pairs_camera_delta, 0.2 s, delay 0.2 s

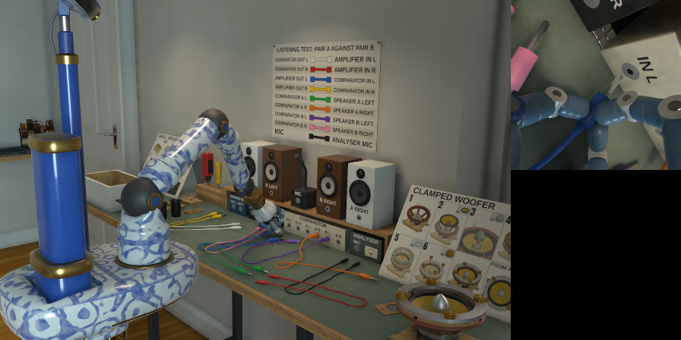R 89 221 1998, 51 65 56, 84 -23 -50, 9, tips 0 -15 133, 7 4 129, -12 9 133. Base. Camera 642, 0 -98 -20

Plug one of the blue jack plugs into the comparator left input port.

position x=+5 y=-4 z=+4 rotation rx=+0.5 ry=+2.7 rz=+0.1 grip=-9 thumb thumb_x=+0 thumb_y=+4 thumb_z=-3 index index_x=-1 index_y=+0 index_z=+0 middle middle_x=+5 middle_y=-5 middle_z=-4 | base forward=+0 left=+0 turn_left=+0.0
